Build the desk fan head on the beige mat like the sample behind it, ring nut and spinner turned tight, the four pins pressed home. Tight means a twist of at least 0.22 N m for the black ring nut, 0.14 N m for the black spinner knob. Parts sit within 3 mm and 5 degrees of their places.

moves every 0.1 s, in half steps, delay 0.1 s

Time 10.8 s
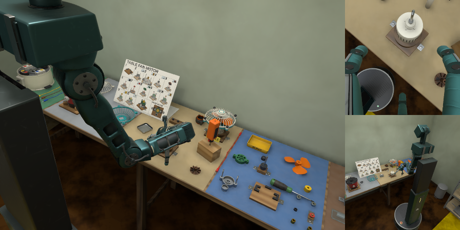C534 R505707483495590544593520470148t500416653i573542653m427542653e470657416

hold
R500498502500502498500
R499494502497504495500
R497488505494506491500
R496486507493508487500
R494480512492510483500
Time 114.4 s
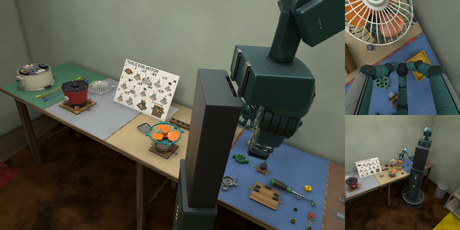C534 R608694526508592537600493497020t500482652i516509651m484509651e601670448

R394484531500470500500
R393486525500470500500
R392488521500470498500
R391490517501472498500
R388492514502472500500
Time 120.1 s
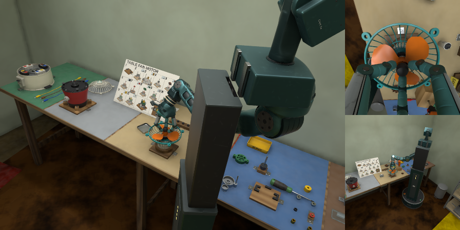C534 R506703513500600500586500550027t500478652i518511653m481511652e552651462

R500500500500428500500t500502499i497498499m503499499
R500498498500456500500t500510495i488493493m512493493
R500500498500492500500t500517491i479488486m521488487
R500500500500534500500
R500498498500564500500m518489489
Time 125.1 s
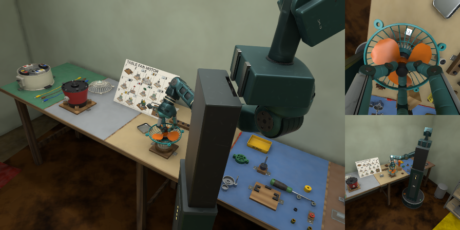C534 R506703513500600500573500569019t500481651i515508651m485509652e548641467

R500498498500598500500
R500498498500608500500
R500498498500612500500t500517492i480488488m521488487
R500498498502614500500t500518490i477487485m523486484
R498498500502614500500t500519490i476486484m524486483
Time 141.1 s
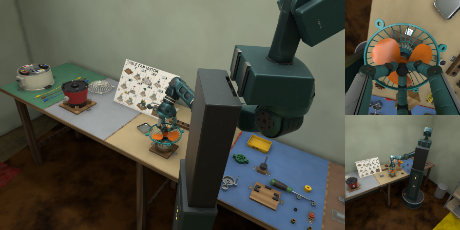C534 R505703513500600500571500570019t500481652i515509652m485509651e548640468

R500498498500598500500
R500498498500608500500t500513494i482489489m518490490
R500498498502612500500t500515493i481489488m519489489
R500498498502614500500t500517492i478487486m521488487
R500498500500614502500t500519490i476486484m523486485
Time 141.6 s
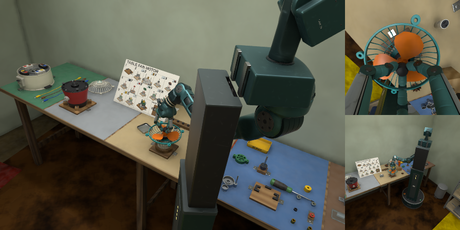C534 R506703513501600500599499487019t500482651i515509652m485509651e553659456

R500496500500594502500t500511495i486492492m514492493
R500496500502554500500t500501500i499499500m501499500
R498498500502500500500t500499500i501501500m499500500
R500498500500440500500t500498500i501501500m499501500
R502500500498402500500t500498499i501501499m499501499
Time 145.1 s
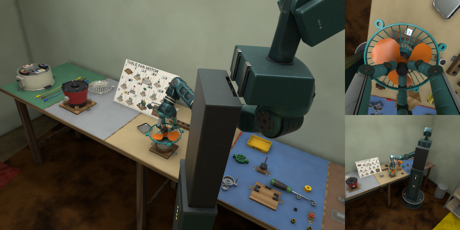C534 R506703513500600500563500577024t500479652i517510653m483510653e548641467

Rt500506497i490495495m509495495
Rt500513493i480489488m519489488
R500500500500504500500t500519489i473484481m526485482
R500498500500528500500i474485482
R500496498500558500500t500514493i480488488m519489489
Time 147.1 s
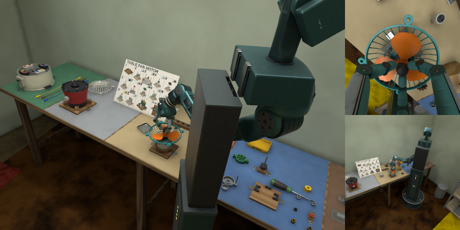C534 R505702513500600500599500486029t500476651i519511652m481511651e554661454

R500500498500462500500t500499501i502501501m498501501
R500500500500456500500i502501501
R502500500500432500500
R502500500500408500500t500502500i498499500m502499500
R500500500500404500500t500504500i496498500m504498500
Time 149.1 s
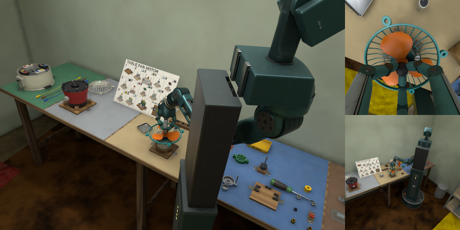C534 R506703513500600500580500440020t500481652i515509651m484509652e553665449

R500498500500448498500t500499500i501501500m499501500
R500498500500406500500t500499499i501501499m499501499
R500500500500388500500t500498499i501501499m498501499
R500500500498386500500t500497500i502501500m498501500
R500500500498388500500m498501500
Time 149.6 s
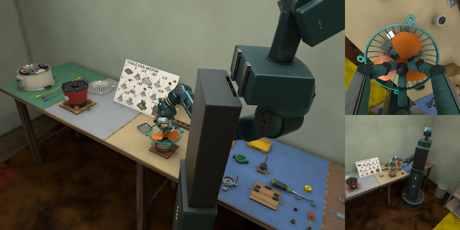C534 R506703513501600500600499498026t500478651i518510651m482511651e554661454

R500500500499394502500t500502501i499499501m502499501
R500500500500404502500i498499501
R500498500500414500500t500504501i497498501m503498501
R500498500500434500500t500504500i497498500m503498500
R500498498500462500500t500504498i495497497m505497497
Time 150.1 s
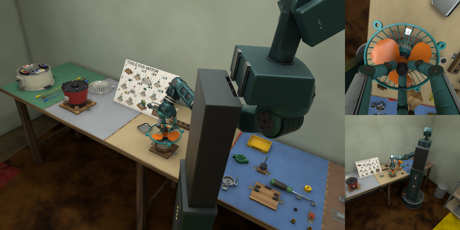C534 R505703513500600500566500575024t500479653i517510653m483510653e549642467

R500500500500502500500t500511494i485492491m515491491
R500500500500542500500t500518490i477487485m524486485
R500498500500566500500t500519490i476486484m525486484
R500496498500582500500m524486484
R500496498500598500500
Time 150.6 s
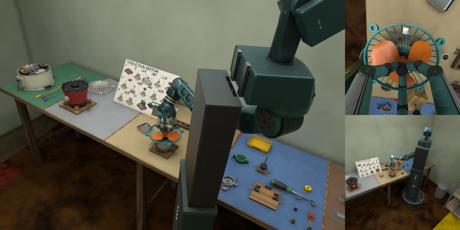C534 R506703513501600500581500558019t500481651i515509651m485509651e549645466

R500496498502610500500
R500496498502614500500
R500496498500614502500
R500496500500614502500
R498496500502590501500t500510495i488493493m512493493
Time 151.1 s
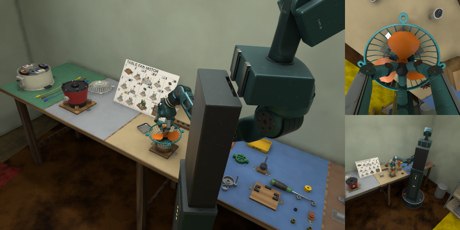C534 R506703513500600499593500464019t500481651i515509651m485509651e554662453

R498496500502548500500t500501500i500500501m501500500
R500496500500492500500t500499500i501500500m499500500
R500498500500436500500t500498500i501500500m499500500
R500500500500400500500t500498499i501500499m499501499
R500500500500388500500t500498499i501501499m499501499
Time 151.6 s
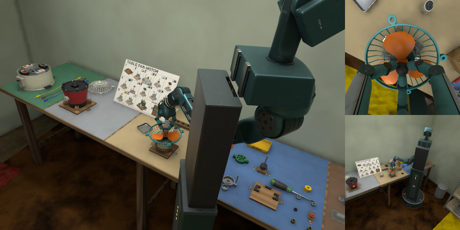C534 R505703513500600500593500462024t500479652i517510652m482510652e554664450

R500500500498388500500t500497500i502501499m498501499
R500500500498388500500t500499500m498501500
R500498500500394500500t500502501i498499501m502499501
R500498500500406500500i499499501m502499501
R500500500500418500500t500503501i498499501m503498501
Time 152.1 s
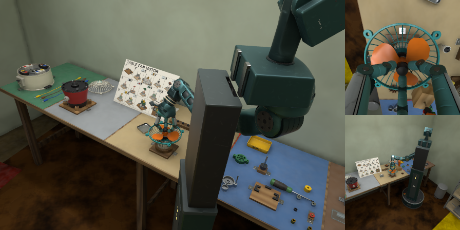C534 R505703513500600500583500556026t500478652i518511652m482511652e551650463

R500500500500440500500t500504500i497498500m503498500
R500498498498468500500t500504498i495497497m506497497
R500500500500510500500t500511494i486492492m515492491
R500500500500548500500t500517491i478487486m522487486
R500498500500570500500
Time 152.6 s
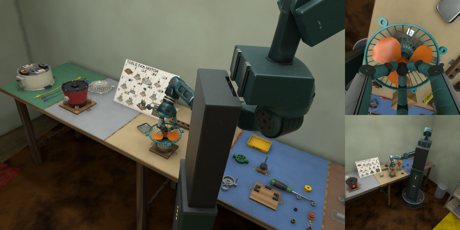C534 R505703513500600500565500576020t500481651i516509651m484509651e547637469

R500496500500586500500m521488486
R500496500502600500500m521488487
R500496498502610500500t500517491i479488487m522487486
R500496498500614502500t500518490i478487485m523486484
R500496500500614502500
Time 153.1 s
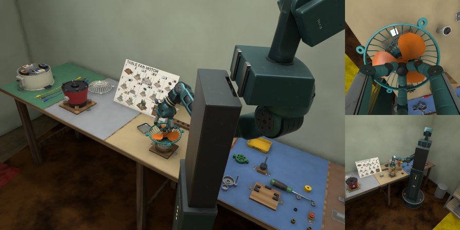C534 R506703513501600500600499501019t500482651i515509651m485509651e553657458

R500496500502612500500t500516491i479488487m521488486
R498494500502582500500t500508497i490494495m510494495
R498494500502540501500t500499500i500500501m500500501
R500496500500482500500i501500500m499500500
R500498498500428500500t500498500i501501499m500500499
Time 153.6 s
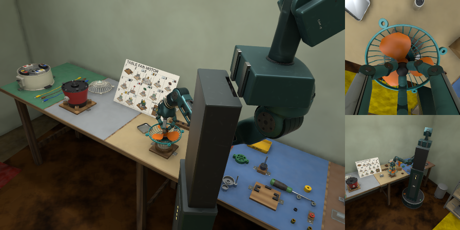C534 R505703513500600500579500439023t500480652i517510652m482510653e553665449

R501500498500396500500t500498500i501501499m500500499
R500502500500388500500t500497499i502501499m498501499
R500502500498388500500t500498500
R500500500498388500500t500499501i502501501m499500501
R500498500498396500500t500502501i499499501m502499501
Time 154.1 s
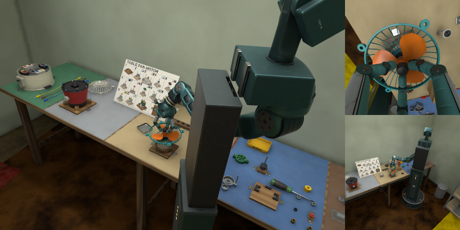C534 R505703513500600500597500526028t500477651i519511651m481511651e553657458

R500498500500408500500t500503501i498499501
R500498500500422500500t500504500m504498500
R500500500500450500500t500505500i497498500
Rt500503498i496498498m504498498
R500500500500496500500t500509495i487493493m513492492
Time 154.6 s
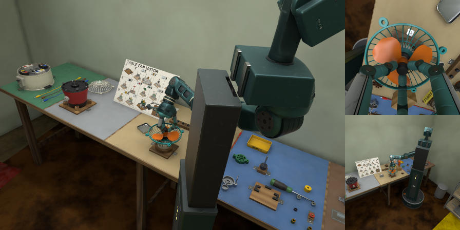C534 R505702513500600500560500580023t500480653i518510652m483510653e547637469

Rt500516492i480488488m521488487
Rt500513493i483490490m518490489
Rt500513494
hold
hold
R500496500
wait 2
R500496500500532500500
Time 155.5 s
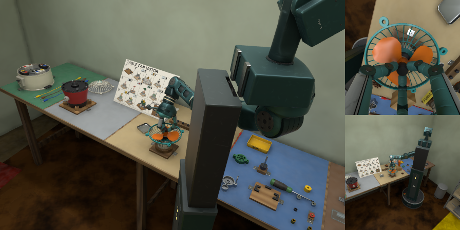C534 R505703513500600500560500580020t500482651i516509651m484509651e547636469

R500496500500566500500
R500496500500586502500t500514493i482490490m519489489
R500496500502598501500t500516492i480489488m521488487
R500496498500596500500t500518491i478488486m524487485
R500496498500574500500t500520490i477488485m525486484
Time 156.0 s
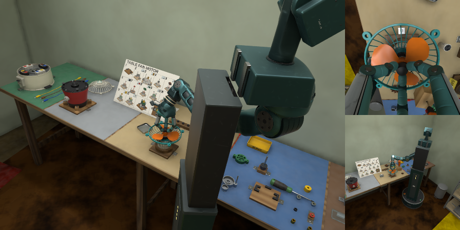C534 R506703513500600500593500536020t500481652i515509651m484509651e552653461

R500498498500550500500
R498502500500540500500i478488486m523487485
R500504500500538500500
R500504500500538500500
R500506500500538500500
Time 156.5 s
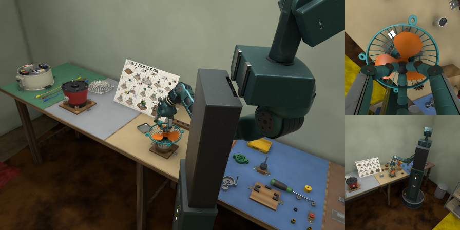C534 R505701513500600500599500488017t500483651i515508651m486508651e554660455

R500506500500538500500t500516491i479489487m521488486
R500506500500536498500
R500508500500538498500t500516491i478488486m522487485
R500508500500538498500
R500508500500538498500
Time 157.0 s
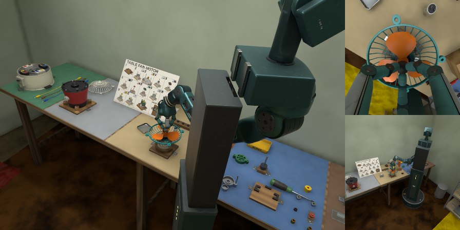C534 R505701513499600500590501457015t500484650i514508650m486508651e554663451

R500510500500532498500
R500512500500518498500t500509496i484492491m517490490
Rt500504499i490494494m512493493
R500512500498502499500t500499501i495497497m507496497
Rt500496502i499499499m503498499
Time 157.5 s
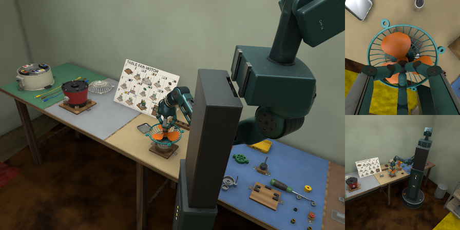C534 R505701513499600501579501439012t500488648i513507650m486508650e553665449

hold
R499502502500500500500
hold
hold
Rt500501500i497498499
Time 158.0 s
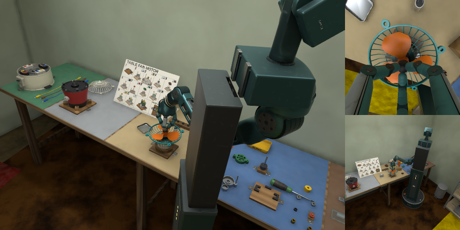C534 R505700513498600501578502438015t500485650i514508650m486508651e553665449

hold
R498500500500500500500
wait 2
R500504500m504498498
R500500500500500500500t500502500i496498499m505497498
Rt500502499i495497498m506497497
Rt500503499i494496497m507496497
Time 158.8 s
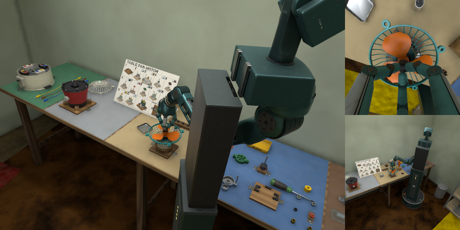C534 R505700513498600501578502437012t500486650i513507650m488507650e553665449

Rt500503499i493496496m508496496
Ri492495495m509495495
R500506500500500498500t500500499i493496496m507496496
R502516500499500496500t500494501i500500499m500500499
R504520499497476497500t500487503i507504501m493504501
R504520499497434497500t500486504i510506503m490506503
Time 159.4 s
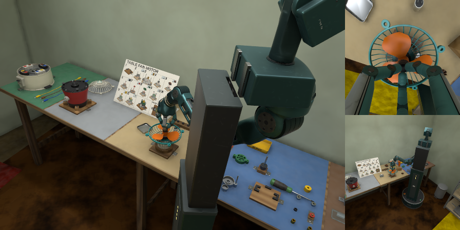C534 R505700513499600501578502437011t500488649i513507650m487507650e553665449

R502516500498400499500t500496502i505503503m496502503
R499502502500386500500t500507498i493496498m507496498
R500498502500408502500t500510497i490494496m510494496
R500496500500448502500i491495497m509495496
R500496500500506502500t500507497i492495496m510494495
